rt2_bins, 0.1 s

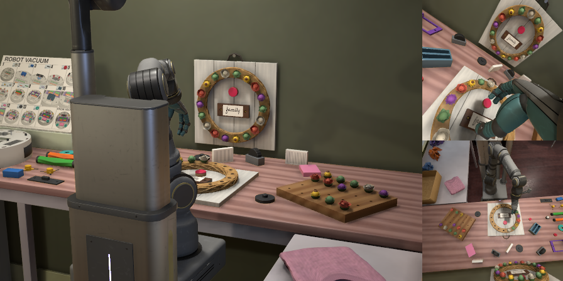R 400 177 948, -14 12 -98, 95 -26 -16, 48, tips 12 9 104, 20 70 105, 5 70 105. Base. Camera -1166 -683 1381, 88 41 -25, 42 -91 0

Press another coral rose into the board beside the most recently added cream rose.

0 145 102 131 135 127 138 102 128 128 128 128 128 128 128 128 128 128 128 128
